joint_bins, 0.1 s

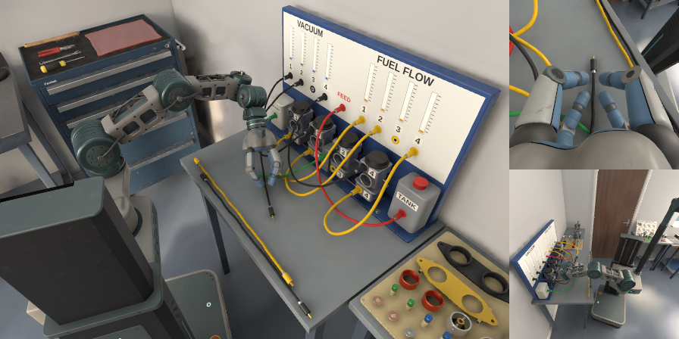R joints 1 73 64 52 84 48 172, 92 -451 69, -72 7 -70, 56 66 -51, 28, tips 0 -24 158, 23 0 158, 0 24 158, -23 0 157. Torso joints 550. Base. Camera -591 -283 800, 70 -14 -70, -26 -96 -7

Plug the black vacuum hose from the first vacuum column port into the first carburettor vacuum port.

122 141 127 129 121 125 128 46 128 128 128 128 128 128 128 128 128 128 128 128 128 128 128 128
